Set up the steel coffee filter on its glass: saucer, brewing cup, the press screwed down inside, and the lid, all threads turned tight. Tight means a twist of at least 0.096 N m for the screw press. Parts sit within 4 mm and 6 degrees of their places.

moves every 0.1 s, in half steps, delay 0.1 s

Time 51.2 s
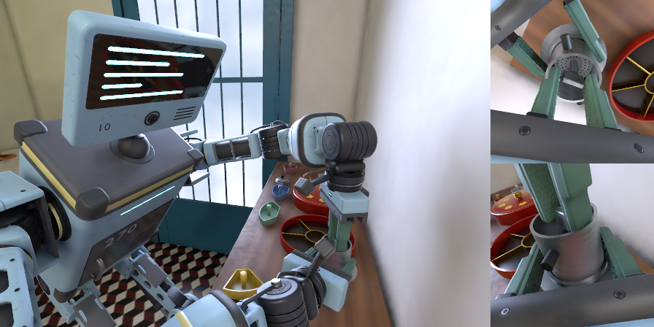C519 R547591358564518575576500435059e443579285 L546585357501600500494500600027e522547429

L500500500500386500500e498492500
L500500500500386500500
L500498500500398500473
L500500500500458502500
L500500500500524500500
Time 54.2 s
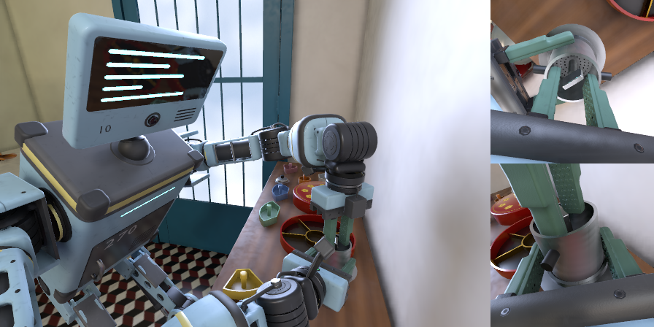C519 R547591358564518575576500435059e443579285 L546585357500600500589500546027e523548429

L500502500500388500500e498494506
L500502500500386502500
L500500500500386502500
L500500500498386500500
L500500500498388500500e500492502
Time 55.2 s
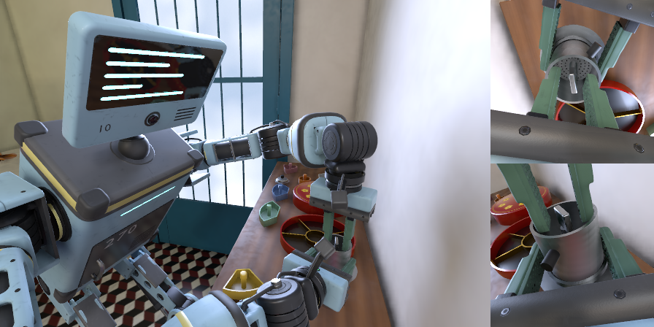C519 R547591358564518575576500435059e443579285 L546585357500600500422500562027e522546429

L500500500500526500500
L500500500500574500500e500500502
L500500500500600500500
L502500500500612498500
L502500500500614498500e502504500
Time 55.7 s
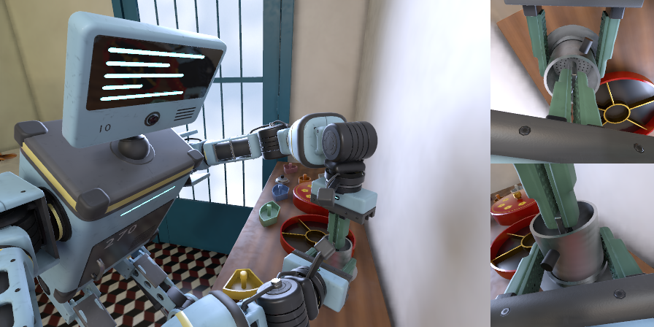C519 R547591358564518575576500435059e443579285 L546585357500600500447500585005e522547429

L502500500500614498500
L502500500500614498500e500500504
L502500500500614498500
L502500498500612498500
L502500498500612498500
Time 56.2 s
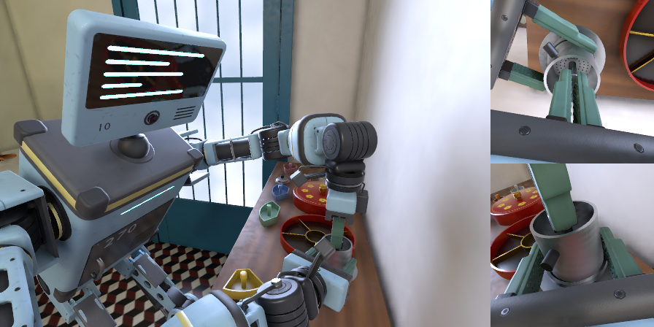C519 R547591358564518575576500435059e443579285 L546585358500600500539500592005e522548429

Re502500500 L502500498498614498500e500500500
L500500498498614498500
L500500498498614498500
L500500498498614498500
L500500498498602498500e500496502
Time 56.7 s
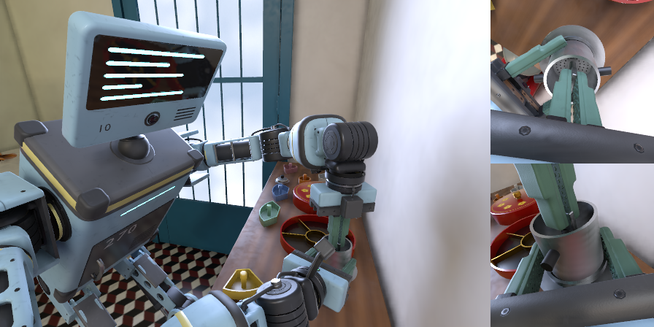C519 R547591358564518575576500435059e443579285 L546585358499600500600501503005e523549429

L500500496498542498500
L500500496498476500522
L500500498498426500500
L500500500498398500500
L500500500498388502500
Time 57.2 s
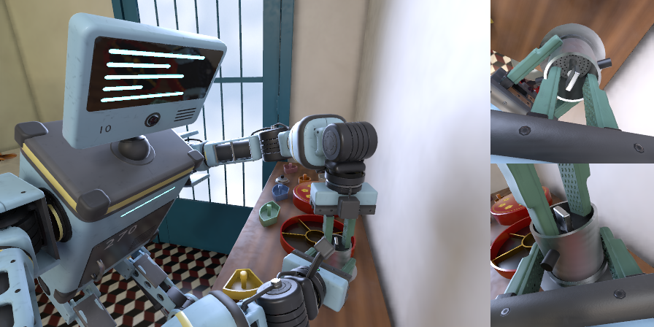C519 R547591358564518575576500435059e443579285 L546585357500600500600500507027e523549429

L502500500500388502500e498494498
L502500500500386502500
L500498500500386500500
L500502500500386500500e498494502
L500500500500386502500
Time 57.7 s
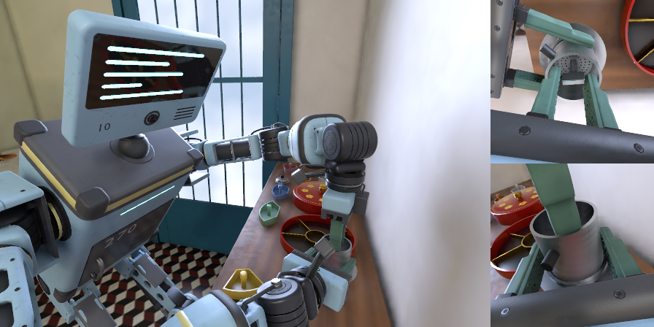C519 R547591358564518575576500435059e443579285 L546585357500600500544500590027e523548429

L498500500498386502500
L498500500498386500500
L500500500500388500500e498492500
L500500500500388502500
L500498500498386500500
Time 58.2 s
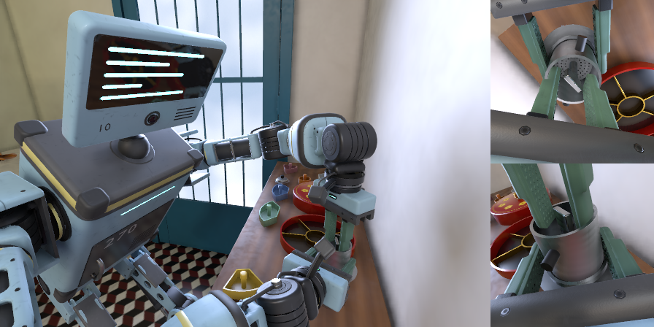C519 R547591358564518575576500435059e443579285 L546585357500600500445500584027e522547429

L500500500500398500480e498496500
L502500500500456500500
L500500500500524500500
L500500500500574500500
L500500500500602500497e500498500
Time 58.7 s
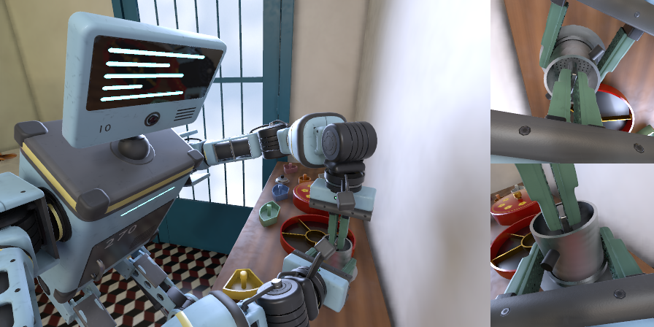C519 R547591358564518575576500435059e443579285 L546585357501600500415500552006e522546429

L500500500500612500500
L502500500500614498500
L502500500500614498507
L502500500500612498500e500500502
L502500498500612498500
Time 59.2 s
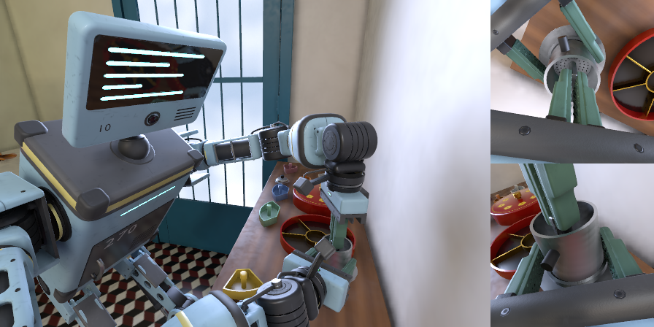C519 R547591358564518575576500435059e443579285 L546585358500600500508500600005e522548429

L502500498500614498500
L502500498500614498500
L500500498498614498500e502504502
L500500498498614498500
L500500498500612498500
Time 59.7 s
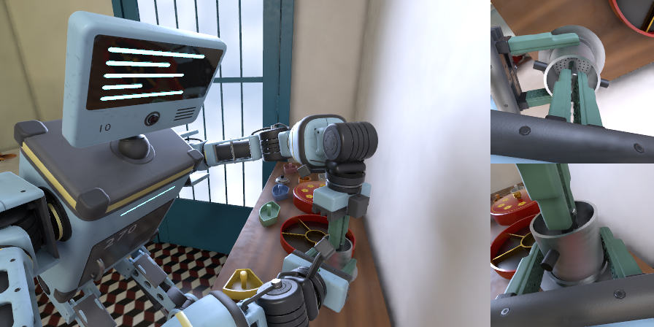C519 R547591358564518575576500435059e443579285 L546585358500600500585500552005e523549429

L500500498500600498500e500502498
L500498498500586500500
L500498498498570500500
L500500498498556500500
L500500498498532498500
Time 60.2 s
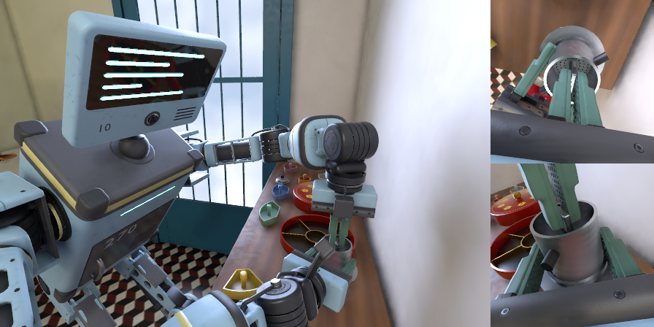C519 R547591358564518575576500435059e443579285 L546585358499600500594501466006e523550428

L500500498500514498500
L500500500500504500500
hold
L500500500500502500521
hold
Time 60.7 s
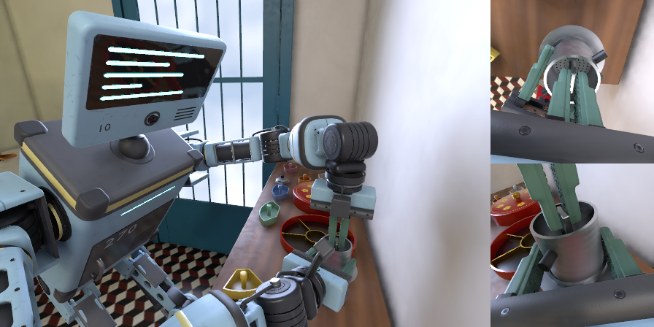C519 R547591358565518574575500434059e443579285 L546585358500600500591500458006e523550428

hold
hold
R502500498500500500526
hold
R500500500
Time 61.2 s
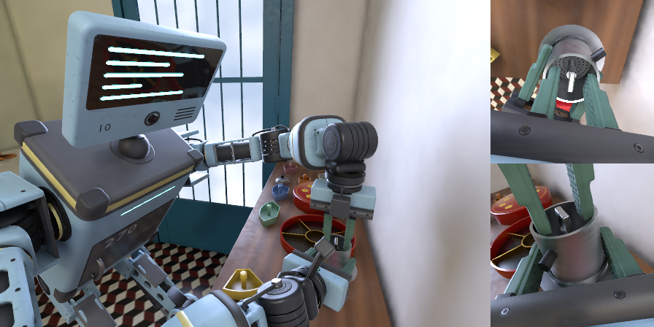C519 R547591358563518575576500436067e443579285 L546585357500600500590500457027e523550428

hold
L500498500
R495498492 L500490500
R489494485 L500478502e494482502
R476488472 L499464510500502500500
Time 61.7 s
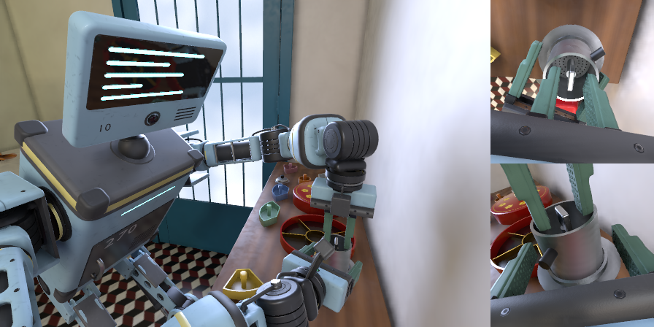C519 R547591357563518575576500435085e442579285 L546584358500600500590500457027e523550428

R463484459 L502458526500504500500
R449480444500502500500 L504462554500508500500e509470555
R439482437500504500500 L507478584500512500518e519478587
R437482439500504500500 L509496610500516500500e523494614
R444488448500504500500 L512512625502520500500e516500629
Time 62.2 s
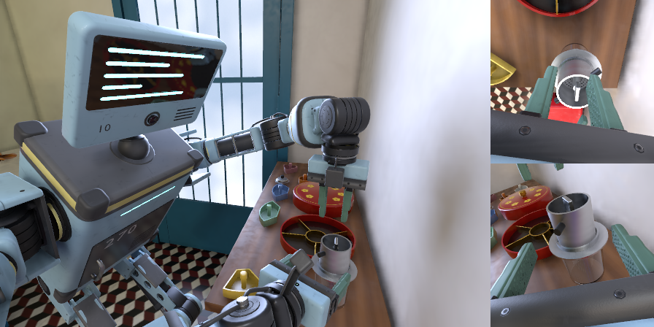C519 R534586344565518574575500434085e430576275 L547576371500600500587500451041e524543439

R461492463 L513516633502522500500e509504630
R474498476500502500500 L509518636502522500500e499516633
R489498489 L509518636502522500500e490524627
L507520636502522500500e482530622
L507520634502522500500e473528615
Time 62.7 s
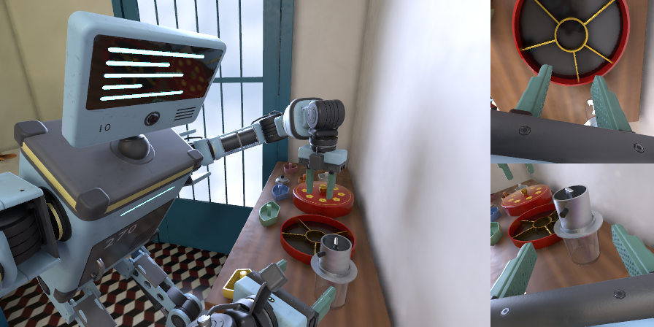C519 R526585337567518572573500432085e418575269 L550580407501600500575500434045e526546474

L505522634504522500500e465528609
L503522634504522498500e455530608
L501522634504522498500e446532605
L501520634504524498500
L499520633504524496500
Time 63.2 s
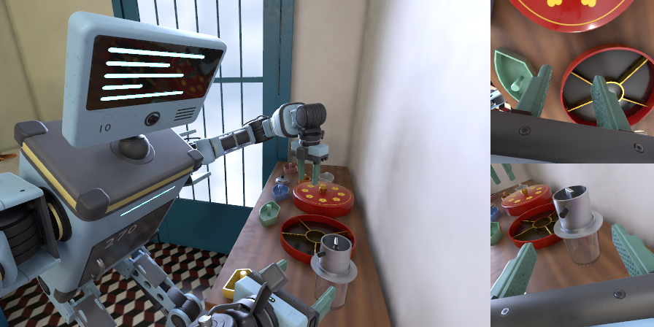C519 R526585337567518572573500432085e418575269 L551586443503600502560500420045e515554504

L497524635504524496500
L493524635504524496500
L491524633504526494500
L489526633504526494500
L485526632504526494500
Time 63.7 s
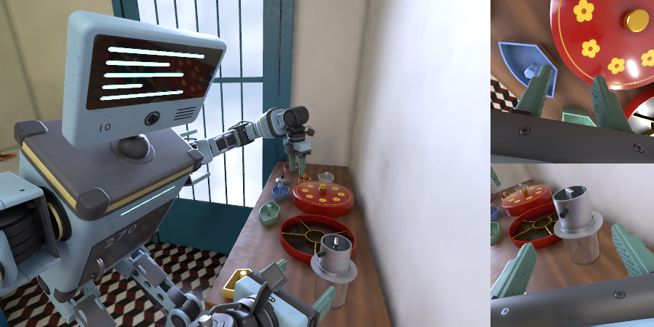C519 R526585337567518572573500432085e418575269 L549591475507600503542500409045e495563526

L482528630503526492500
Re500502500 L478532624503528490500e405534540
L477534616503526490500e408532532
L479538592503522492500e423524520
L483538566504516494500e439518513
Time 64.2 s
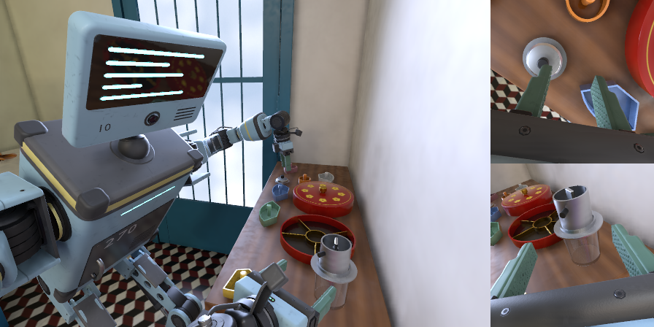C519 R526585337567518572573500432085e418575269 L544600512516599503518500402045e470572538

R500500500 L491532537e462512507
L495524516e480506504
L498512504500502500500e494504500
hold
hold
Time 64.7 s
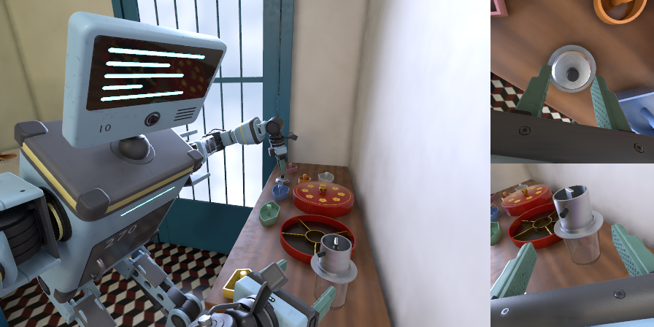C519 R526585337567518572573500432085e418575269 L542607519519598502511500401045e461575540

hold
L500508498
L500514498
L500522498
L500526498
L500524500
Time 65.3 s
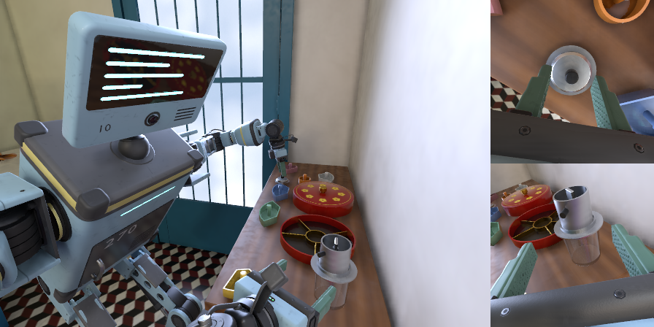C519 R526585337567518572573500432085e418575269 L542610518519598502511500401045e460575540

L500520500
hold
hold
hold
L500500500500500500460
L500500500500500500460
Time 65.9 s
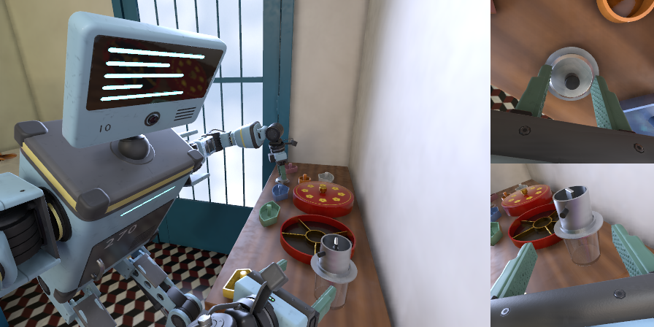C519 R526585337567518572573500432085e418575269 L542613518519598502511500401045e459575540

L500500500500500500460
hold
hold
hold
L500494500
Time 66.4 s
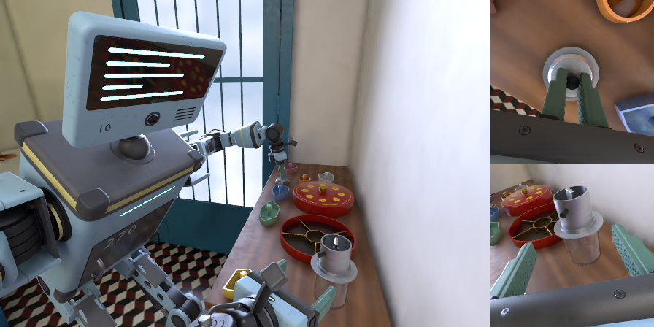C519 R526585337567518572573500432085e418575269 L542613518519598502511500401014e459575540

L500486500
L500468498
L502446496500502500500e518500497
L506434479500510500500e530498496
L513434457500522500500
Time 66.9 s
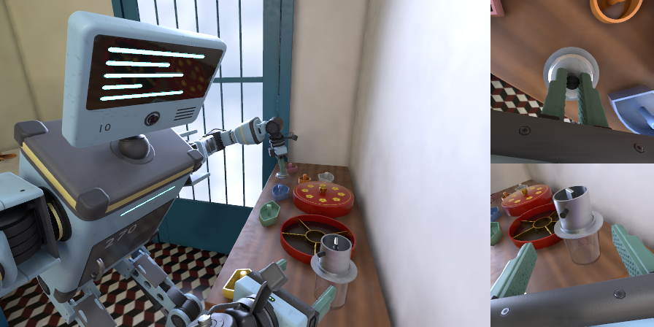C519 R526585337567518572573500432085e418575269 L542605518519598502510500400014e461574540

L520446426502536500500
L528460397500548500500
L530474377500552500500
L527478365500550500500
L521478364500546500500
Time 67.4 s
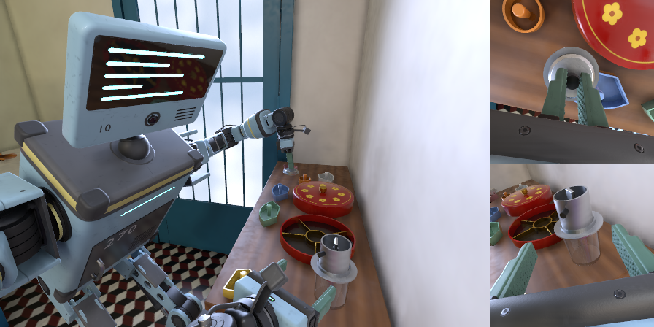C519 R526585337567518572573500432085e418575269 L548593493518598495472500404014e477569536

L517478364500542500500
L513476363500538500500
L511476363498534498500e581468437
L507476363498528500500e577464432
L505476363498526500500e574466424
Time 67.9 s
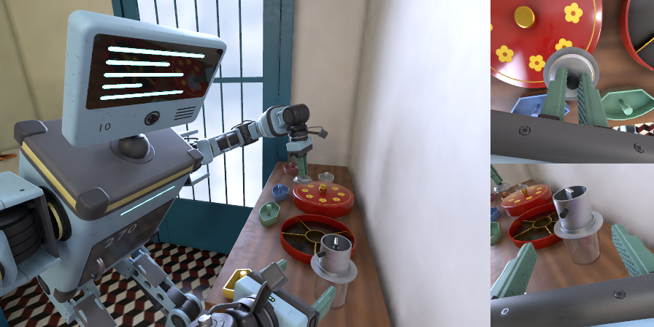C519 R526585337567518572573500432085e418575269 L552587456515598489440500420014e500562522

L501476363500524500500e571464414
L499474364500520500500
L497474364500518498500
L495478364498516498500
L493476362498514500500e543470388
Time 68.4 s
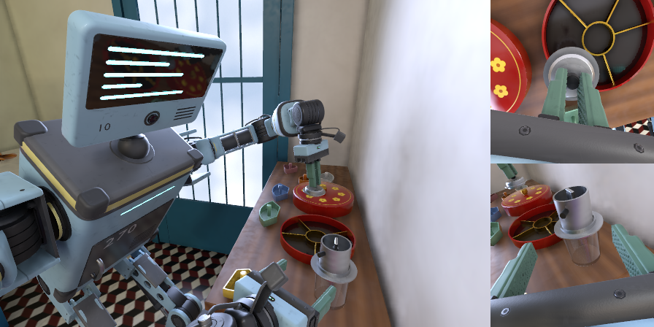C519 R526585337567518572573500432085e418575269 L552581419513598487425500434014e519553498

L493474364500512500500e533464383
L491472364500510498500e522464380
L489474364500510498500e514470374
L488476373498508500500e504476381
L489480387498506500500e495478392
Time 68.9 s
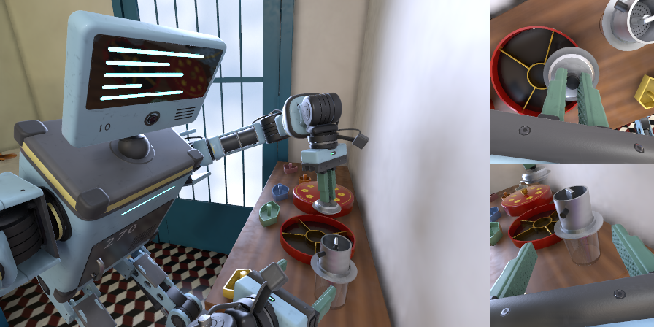C519 R526585337567518572573500432085e418575269 L549574383511598486419500442014e527544466

L493484412
L495488442500502498500
L498494470
L499498490
hold
